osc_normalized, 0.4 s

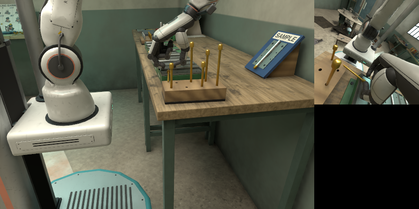R 407 75 881, -1 0 -100, -99 13 1, 8, tips 24 46 154, 25 88 156, 8 62 105, -14 57 94, -30 56 84. Base. Camera 244 -710 1118, 13 89 -43, 99 -16 -2

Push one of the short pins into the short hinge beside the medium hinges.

[-0.007, -0.003, -0.112, 0.000, 0.000, 0.000, 0.89, 0.000, 0.000, 0.000, 0.000, 0.000, 0.000, 0.000, 0.000, 0.000, 0.000, 0.000, 0.000, 0.000, 0.000, 0.000, 0.000, 0.000, 0.000]
